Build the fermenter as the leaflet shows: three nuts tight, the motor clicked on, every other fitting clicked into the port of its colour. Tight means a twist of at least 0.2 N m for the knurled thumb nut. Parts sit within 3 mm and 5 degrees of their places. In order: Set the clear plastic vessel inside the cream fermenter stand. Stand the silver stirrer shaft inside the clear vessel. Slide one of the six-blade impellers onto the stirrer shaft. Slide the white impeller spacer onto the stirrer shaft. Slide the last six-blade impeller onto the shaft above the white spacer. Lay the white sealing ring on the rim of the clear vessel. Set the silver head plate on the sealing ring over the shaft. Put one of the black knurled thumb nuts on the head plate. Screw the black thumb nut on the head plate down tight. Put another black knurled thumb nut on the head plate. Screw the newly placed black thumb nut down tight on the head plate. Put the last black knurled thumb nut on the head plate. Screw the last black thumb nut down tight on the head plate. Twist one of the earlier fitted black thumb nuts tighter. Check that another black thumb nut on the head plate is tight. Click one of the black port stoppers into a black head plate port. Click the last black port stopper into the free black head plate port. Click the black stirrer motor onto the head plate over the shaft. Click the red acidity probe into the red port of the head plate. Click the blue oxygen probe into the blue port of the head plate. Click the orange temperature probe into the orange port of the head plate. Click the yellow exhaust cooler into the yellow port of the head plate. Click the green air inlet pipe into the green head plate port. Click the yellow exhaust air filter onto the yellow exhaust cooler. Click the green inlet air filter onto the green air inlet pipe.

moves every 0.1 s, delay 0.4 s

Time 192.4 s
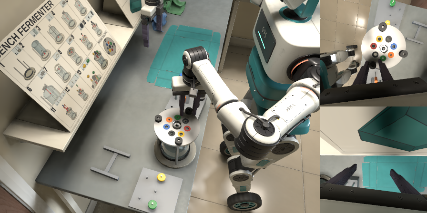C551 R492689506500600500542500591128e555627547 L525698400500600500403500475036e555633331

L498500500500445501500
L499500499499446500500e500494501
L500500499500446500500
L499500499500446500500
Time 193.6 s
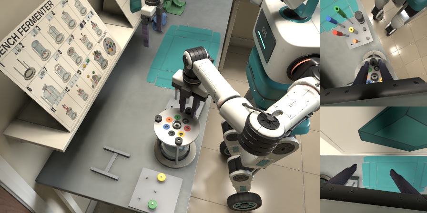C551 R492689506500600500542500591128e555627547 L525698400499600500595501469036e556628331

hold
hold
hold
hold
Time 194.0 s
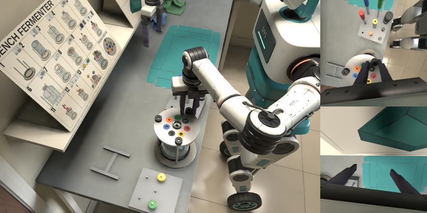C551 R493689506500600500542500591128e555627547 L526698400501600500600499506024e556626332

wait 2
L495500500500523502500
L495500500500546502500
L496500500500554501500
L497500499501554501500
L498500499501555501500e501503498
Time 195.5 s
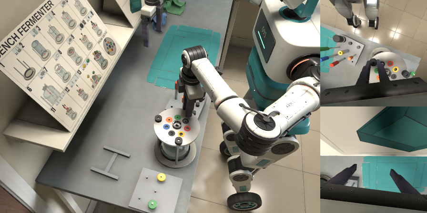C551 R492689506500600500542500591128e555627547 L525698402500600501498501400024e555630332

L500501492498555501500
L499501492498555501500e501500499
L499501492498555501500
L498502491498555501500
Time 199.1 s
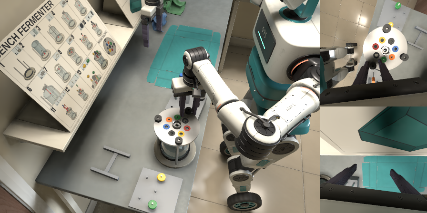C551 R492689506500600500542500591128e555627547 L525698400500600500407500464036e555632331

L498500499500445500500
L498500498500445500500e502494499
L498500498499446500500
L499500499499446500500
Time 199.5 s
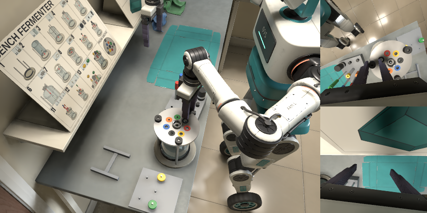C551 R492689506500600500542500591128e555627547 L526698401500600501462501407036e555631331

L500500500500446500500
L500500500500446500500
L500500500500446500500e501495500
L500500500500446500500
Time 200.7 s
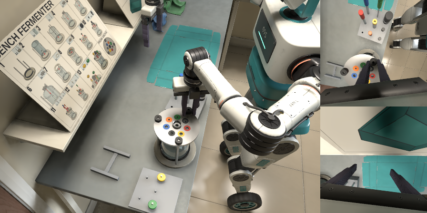C551 R492689506500600500542500591128e555627547 L526698400500600500600500507026e556627331

L496500500500546501500e500502499
L497500500500554501500e500501500
L499500500500555501500
L500500499500554501500
L501500499500554500500
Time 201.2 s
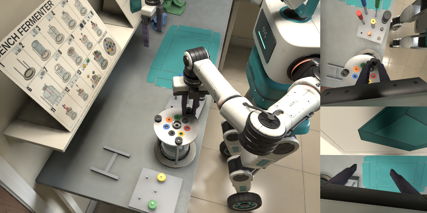C551 R492689506500600500542500591128e555627547 L526698400500600500599500484026e556628331

L502500498500555500500
L503500497500555500500e502501497
L503500495500554500500
L503500494499554500500
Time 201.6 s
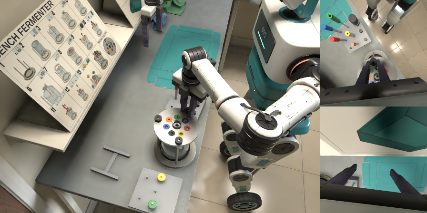C551 R492689506500600500542500591128e555627547 L525698401500600500555500417026e555630332

L502500493499554500500
L501501492498554500500
L501501492498554501500e501501499
L500502491498554501500e501501499
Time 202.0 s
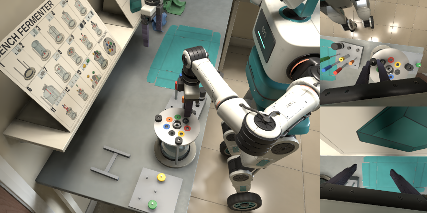C551 R492689506500600500542500591128e555627547 L525698402499600501477501403026e555631332

L499502491497554501500e500501500
L498503490497554501500
L497503491497554501500
L495503491498554502500
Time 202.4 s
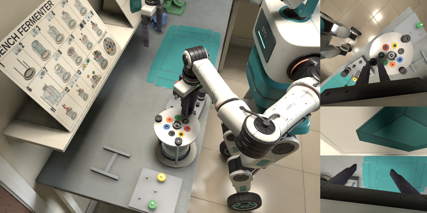C551 R492689506500600500542500591128e555627547 L526697403500600503413501451025e555632331

L495503492498554502500
L493502492498553502500e501501498
L493502493499553502500e501500499
L492502493499553502500e501500499
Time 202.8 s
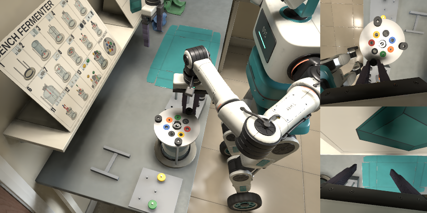C551 R493689506500600500542500591128e555627547 L527698402501600502405501531024e555634331

L492502494499553502500
L491502494499553502500
L492502494499554502500
L492502495500554502500
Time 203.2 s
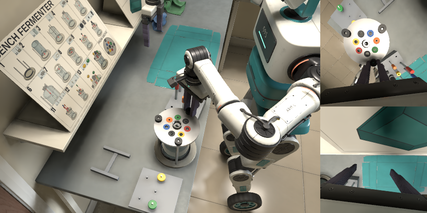C551 R493689506500600500542500591128e555627547 L527698402501600502458499591024e555634331

L492502495500553502500e501501499
L492501495500549502512e501500499
L493501495500531502500e502499498
L493500495500508501500e501501499
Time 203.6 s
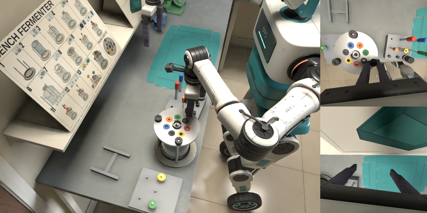C551 R493689506500600500542500591128e555627547 L527698401501600501538499593024e554636331

L493500495500479501500e501501499
L498500498500456501500e501499499
L497500499499446501500
L495500499499444501500
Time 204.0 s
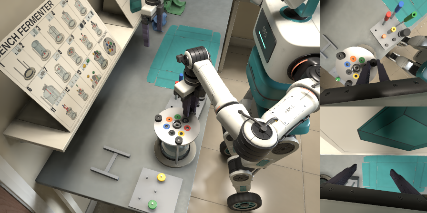C551 R492689506500600500542500591128e555627547 L526698401500600500582500557034e554636331

L496500498500444501500e501496500
L497500497500444501500e502494499
L499500497500444500500
L499500498500444500500
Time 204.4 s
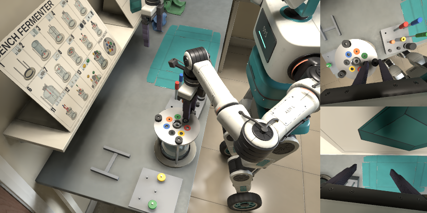C551 R492689506500600500542500591128e555627547 L526698401501600500534499594037e554636331

L499500499500445500500
L500500500500446500500
L500500500500446500500e500495501
L500501500500446500500
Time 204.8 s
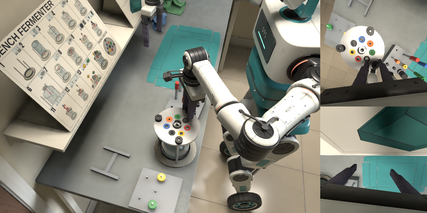C551 R492689506500600500542500591128e555627547 L525698400500600501453499588036e555634331

L500500500500446500500
L500500500500446500500
L500500501501446500500e501495500
L498500501501446500500
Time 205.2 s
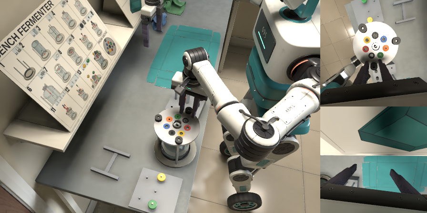C551 R492689506500600500542500591128e555627547 L525698400500600500403500525036e555633331

L497500500500445500500
L497500499499445500500
L496500498500445501500
L496500498500445501500e502495499
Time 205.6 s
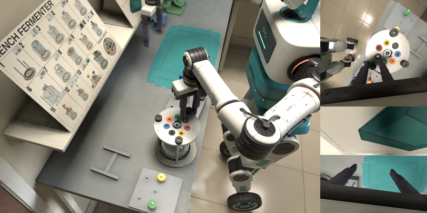C551 R492689506500600500542500591128e555627547 L526698400500600500415501447037e555632331

L497500497499446501500e501492501
L497500497499446501500
L498500498499445500500
L500500499500445500500
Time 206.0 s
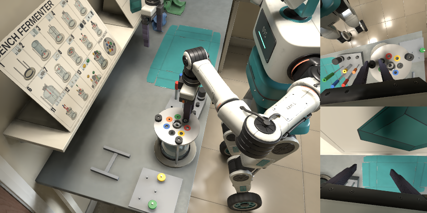C551 R492689506500600500542500591128e555627547 L526698401501600501482501402037e555631331

L501500500500446500500
L500500500500446500500e501495500
L500500500500446500500
L500499500500450500476
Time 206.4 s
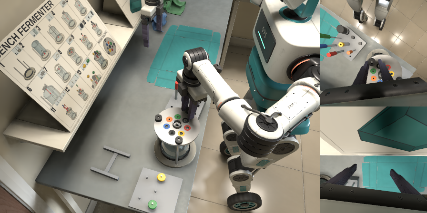C551 R492689506500600500542500591128e555627547 L525698400500600500560500420036e555629331

L500500500500470499500
hold
hold
hold
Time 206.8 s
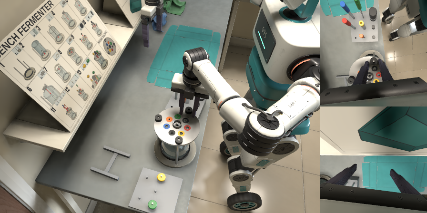C551 R492689506500600500542500591128e555627547 L525698400499600500599501489036e556628331

hold
hold
hold
hold
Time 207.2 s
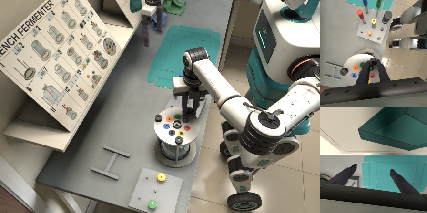C551 R492689506500600500542500591128e555627547 L527698400501600500600499506026e556628331

L495500500501522502500
L495500500501545502500e501500499
L496500501500554501500
L498500500500555501500
L499500500501554501500
L501500499500554501500
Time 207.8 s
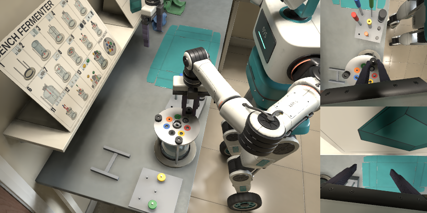C551 R492689506500600500542500591128e555627547 L526698400501600500596499474026e556628331

L502500498500554501500
L503500496500555500500e502503497
L503500495500555500500e502501498
L502501494499554500500e502502497
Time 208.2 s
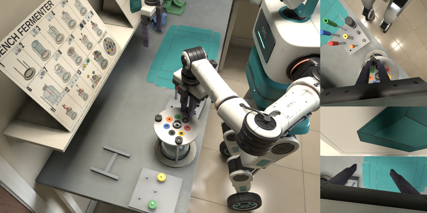C551 R492689506500600500542500591128e555627547 L524698401500600500547500412026e555630332

L501501493499554500500e501502499
L501502491498554500500
L500502490498554501500
L499503490497554501500
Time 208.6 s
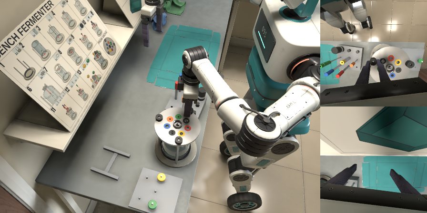C551 R492689506500600500542500591128e555627547 L525698403500600502467502406026e555631332

L498504489497554502500
L497504489497554502500
L496505489497554502500e500501500
L494506490497554502500
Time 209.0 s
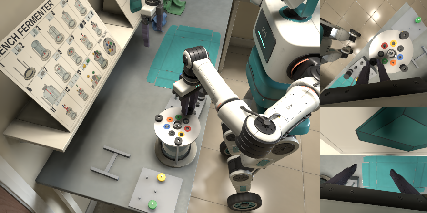C551 R492689506500600500542501591128e555627547 L526697403501600503409502460026e555632331

L493506490497554502500
L491505491498553503500
L491504493499553502500e501500499
L490503493499553502500
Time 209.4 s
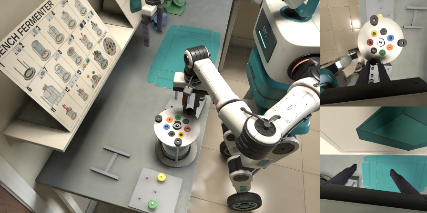C551 R493689506500600500542501591128e555627547 L528697402502600502408501540026e555633331

L490504493499554502500
L491504492499554502500
L491503492499553502500
L491503493499553502500e501501498
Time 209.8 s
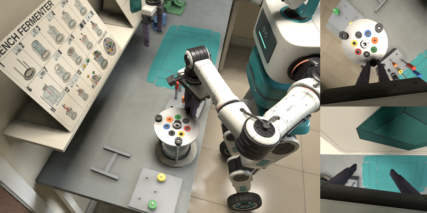C551 R493689506500600500542500591128e555627547 L528698402502600502466499594024e555634331

L491503494499553502500e501500498
L492503494499549502512e501502498
L492502494499531502500e501501499
L493502494499507501500
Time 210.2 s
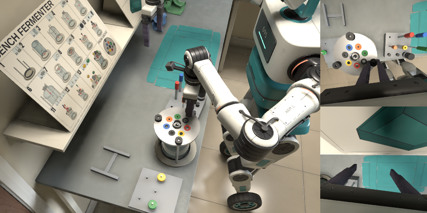C551 R493689506500600500542500591128e555627547 L527698402501600501546498589024e555636331

L493502494499478501500
L496501496500456501500
L495501497499447501500
L494501496499444501500
